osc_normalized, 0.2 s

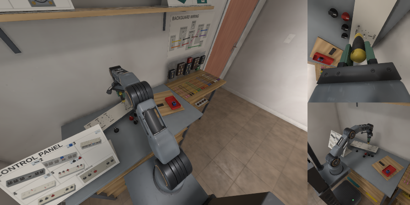R 646 -1 236, 0 2 -100, 76 65 1, 32. Base. Camera 7 122 751, 59 -39 -71, -54 -84 0

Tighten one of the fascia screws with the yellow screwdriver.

[-0.001, -0.003, 0.000, 0.002, 0.004, -0.654, 0.51, 0.000, 0.000, 0.000]
